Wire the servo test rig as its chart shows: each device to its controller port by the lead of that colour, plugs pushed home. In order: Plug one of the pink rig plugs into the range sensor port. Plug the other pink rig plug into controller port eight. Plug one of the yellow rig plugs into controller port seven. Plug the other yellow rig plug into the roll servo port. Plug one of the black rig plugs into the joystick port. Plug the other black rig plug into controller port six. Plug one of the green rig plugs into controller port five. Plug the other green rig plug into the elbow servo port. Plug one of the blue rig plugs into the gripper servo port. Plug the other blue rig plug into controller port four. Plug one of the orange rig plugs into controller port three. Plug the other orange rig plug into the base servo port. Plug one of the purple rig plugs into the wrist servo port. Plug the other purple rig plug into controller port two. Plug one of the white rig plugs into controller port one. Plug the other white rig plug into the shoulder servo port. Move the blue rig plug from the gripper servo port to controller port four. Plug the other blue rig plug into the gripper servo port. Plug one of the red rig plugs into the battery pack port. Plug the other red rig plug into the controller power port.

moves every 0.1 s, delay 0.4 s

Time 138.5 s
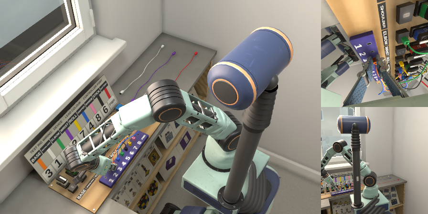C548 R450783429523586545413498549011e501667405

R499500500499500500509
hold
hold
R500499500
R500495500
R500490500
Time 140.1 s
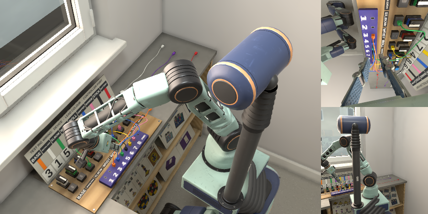C548 R453758436524586546404514523029e512656413

R516500537493468479500
R516500538492468479500
R517500538492468479500
R517500537493469480500
R517500538493468479500
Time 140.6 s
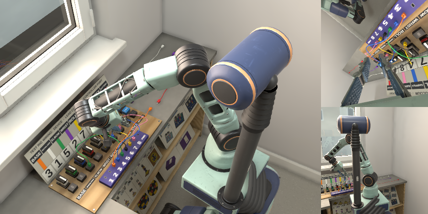C548 R461753455527583549420547463029e519651423

R516500538493468479500
R516500538492468479500
R516500536492468480500
R515503535493469480500
R515507534493468479500
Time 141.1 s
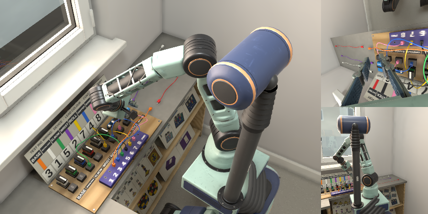C548 R470753476528580554478560423029e524649430

R513515529493468478500
R510523524493470478500
R508532520494471478500
R507537516494472479500
R506539513495476482500
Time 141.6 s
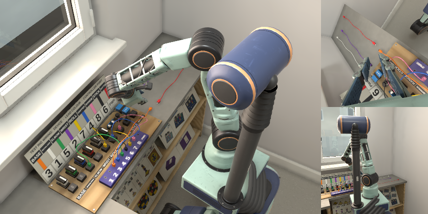C548 R479755495525578558547542422029e529647435

R505538512496482487500
R505535510497488491500
R504528508498493495500
R502519505499496498500
R501512503500498499500
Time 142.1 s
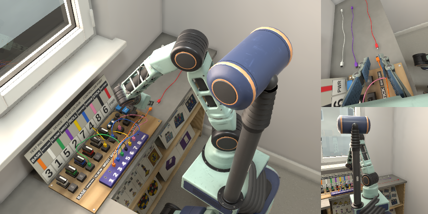C548 R483774505525575561588508454029e518651439

R501505502
hold
hold
hold
R500501500498500500490
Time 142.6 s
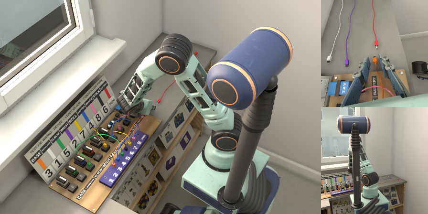C548 R485786509525574562593500463029e508657442

R500503502496499501500
R500504503495498501500
R500504503496498501500
R500505502498499501500
R500506500
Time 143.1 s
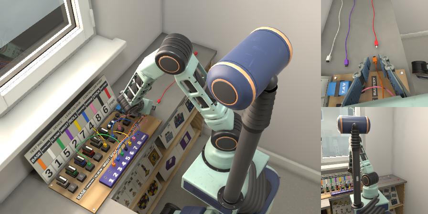C548 R485786509524576561593500463025e508657443

R501506500
R501505500
R500506500
R500506501
R500504501
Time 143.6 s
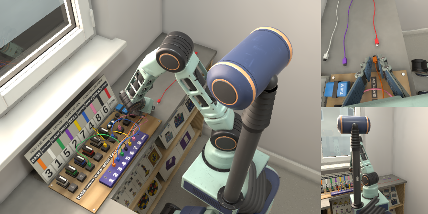C548 R485789510522579558594499466019e509657445

R500500500
hold
hold
hold
hold
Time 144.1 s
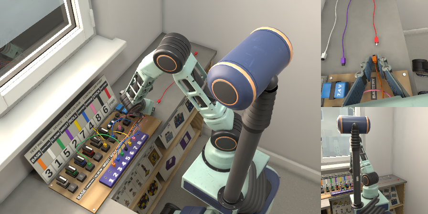C548 R485791510521579558594500466019e507659445

hold
R500500500500500500481
hold
hold
hold
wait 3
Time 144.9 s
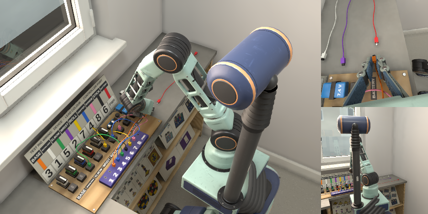C548 R485791510522579558594499466012e507659445

hold
R499495500500503502500
R498489498501507504500
R497481496503512508500
R495473495504518512500
R493467494505523515500
R492464493506526517500
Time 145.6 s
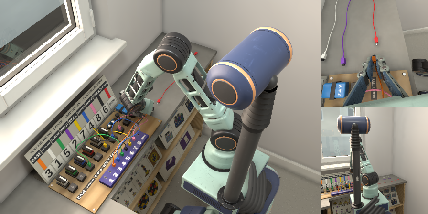C548 R485790510522579557593501464011e507658445

R491463491506528518500
R490464490506528519500
R489468486506528518500
R485474481507528518500
R479483472507529517500
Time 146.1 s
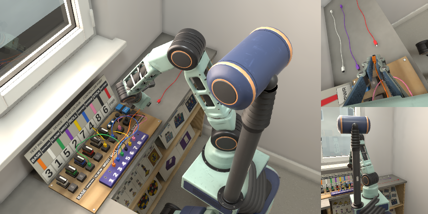C548 R482775507523580556572525435011e518652441

R475491464507529516500
R471497458507528516500
R469499456508528517500
R468500454508529517500
R469500454507529517500
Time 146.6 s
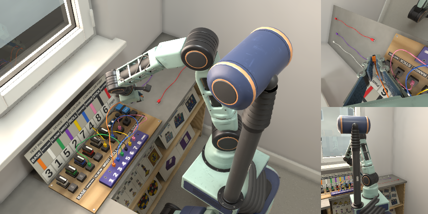C548 R474759497523581553516551415011e525649436

R469500454507529517500
R470500455507529517500
R469500454507529517500
R469500454507528517500
R468500454507529518500
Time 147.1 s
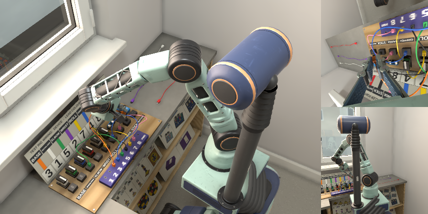C548 R457758473526582552456558431011e514654429

R468500455507529517500
R469500455508528517500
R468500454508529517500
R469500454507528517500
R469502456507527517500
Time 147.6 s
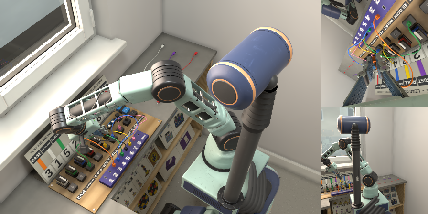C548 R440758447527583548413542476011e502663417

R473507461506523514500
R477515468505519511500
R483525477503512507500
R488533485502506504500
R492534490
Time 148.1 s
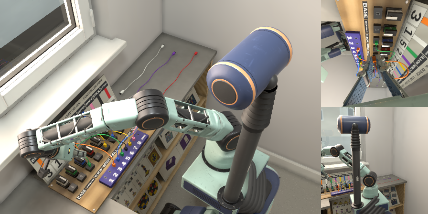C548 R423758422526585546406513530011e490678405

R494531493
R496522495499500501500
R498514497
hold
R500502500
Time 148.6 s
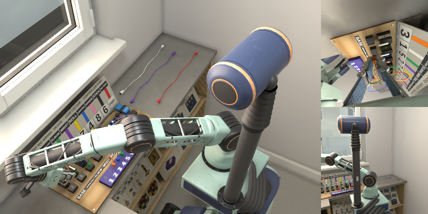C548 R415771410526585546413500549011e481695398

hold
hold
hold
R500504498
R500508496501500501500
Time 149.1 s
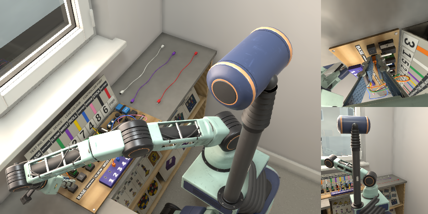C548 R414778408525586545413500549011e480698398

R500509497
R500506499
R500507501
R500508501
hold
R500506501
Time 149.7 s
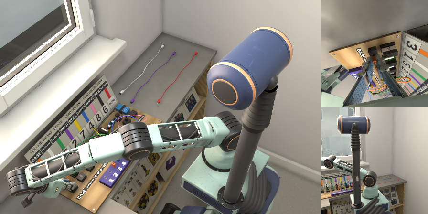C548 R414781407524585546413498549011e480700396

hold
R500506501
hold
R500508501
R500510501
R500509501
hold
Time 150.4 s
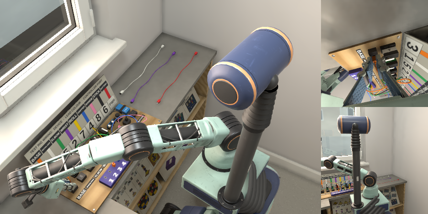C548 R414782407524585546413498549011e480700396

hold
R500503501
R500501500500500500510
R500500500500500500509
hold
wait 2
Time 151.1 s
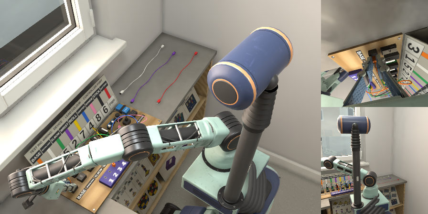C548 R414783407524586546413498549011e480701396

R500495500
R500489500
R501478501
R502469503499499501509
R505460509496499502500
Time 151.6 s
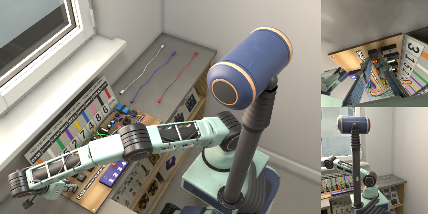C548 R414783407524586546413498549020e480701396

R509456517492500502500
R513458529489500504500
R517465538486499505500
R521475546484499506500
R522485551483499507500
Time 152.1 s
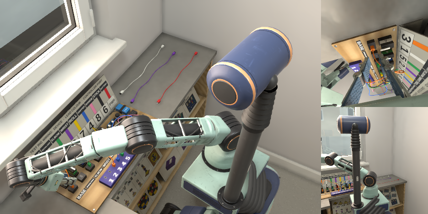C548 R415770409522587544412498548029e484691398

R523494554483499507500
R525498557483499507500
R525500558484499507500
R524500556484499507500
R524500556483499507500
